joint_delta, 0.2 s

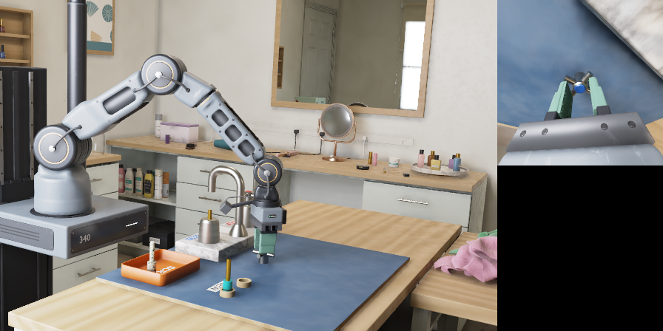R joints -23 47 89 0 44 -22, 535 197 52, 0 0 -100, -70 71 0, 31. Torso joints 524. Base. Camera 1169 -1075 470, -47 87 -15, 87 48 5

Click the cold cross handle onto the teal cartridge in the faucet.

R500507499500495500469 B500500500
